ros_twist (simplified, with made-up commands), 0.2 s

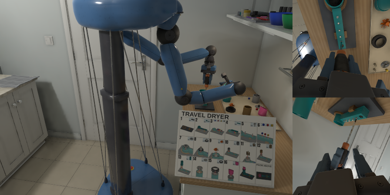R 512 -297 1021, 47 81 -34, -81 25 -52, 56. L 547 -189 1020, 0 -1 -100, 33 -95 1, 31. Base. Camera -721 -939 1547, 61 67 -42, 74 -67 0

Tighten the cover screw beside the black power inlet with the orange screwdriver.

right_twist: {linear: {x: 0.000, y: 0.000, z: 0.000}, angular: {x: 0.00, y: 0.00, z: 0.00}}
right_gripper: {position: 0.056}
left_twist: {linear: {x: 0.000, y: 0.000, z: 0.000}, angular: {x: 0.00, y: -0.01, z: -2.21}}
left_gripper: {position: 0.000}
cmd_vel: {linear: {x: 0.000, y: 0.000}, angular: {z: 0.00}}
